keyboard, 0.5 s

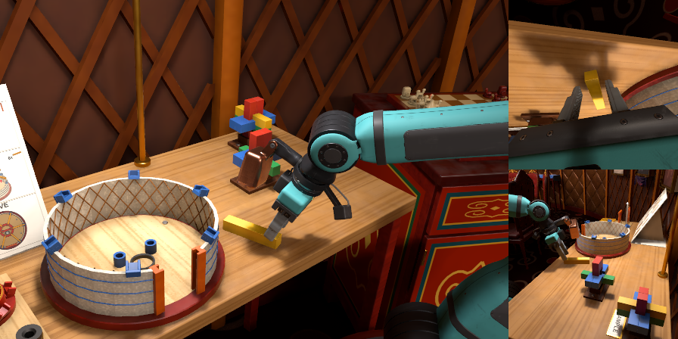R 83 567 821, -34 92 18, -47 0 -88, 42. Camera 611, 3 48 88, 100 -7 0

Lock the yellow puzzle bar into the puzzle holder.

> a6 f17 w3
